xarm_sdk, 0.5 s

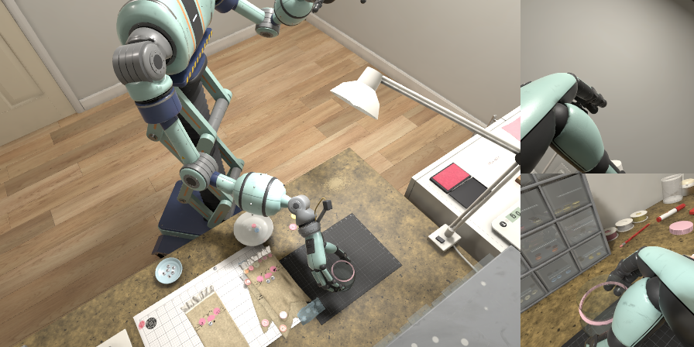R 612 -487 72, 76 -14 -64, -15 -99 3, 63, tips 15 10 125, 21 87 125, 4 89 125, -12 86 122. L 511 44 556, 6 -100 5, -92 -8 -39, 96, tips 15 12 123, 21 -106 124, 4 -106 125, -13 -107 122. Camera 556 -892 1044, -20 58 -79, 97 21 -9
right.set_servo_cartesian([611.9, -486.9, 71.9, 177.4, -50.5, -6.8])
right.set_gripper_position(561)
right.move_thumb(15.5, 9.8, 124.6)
right.move_index(21.1, 87.1, 125.5)
right.move_middle(4.2, 89.2, 125.3)
right.move_ring(-12.3, 86.3, 121.8)
left.set_servo_cartesian([510.9, 43.9, 555.7, -83.1, -66.9, 177.4])
left.set_gripper_position(850)
left.move_thumb(15.0, 12.0, 123.1)
left.move_index(21.1, -105.6, 124.2)
left.move_middle(4.0, -106.2, 125.3)
left.move_ring(-12.6, -106.9, 121.5)

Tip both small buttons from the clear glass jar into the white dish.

right.set_servo_cartesian([613.1, -486.9, 54.8, 177.9, -50.7, -7.3])
right.set_gripper_position(429)
right.move_thumb(16.2, 39.7, 119.6)
right.move_index(20.2, 68.9, 124.4)
right.move_middle(4.0, 79.9, 124.4)
right.move_ring(-11.5, 81.3, 121.8)
left.set_servo_cartesian([510.6, 43.8, 556.0, -83.1, -66.9, 177.3])
